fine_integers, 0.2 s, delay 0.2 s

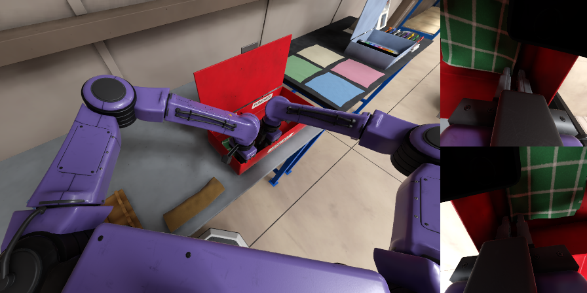R 523 -104 37, -6 6 -100, 70 72 0, 16. L 441 -24 38, 3 -3 -100, -70 -72 0, 16. Base. Head 9 56. Camera 120 10 602, 55 8 -83, 15 -99 0
52312,-10409,3658,-11548,-28340,-495,1610,44092,-2374,3759,28973,-11770,529,1598,0,0,0,1514,9783

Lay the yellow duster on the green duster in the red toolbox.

52216,-10570,5773,-11534,-28339,-484,1610,43870,-2505,5768,28969,-11772,540,1598,1,0,2,1512,9763
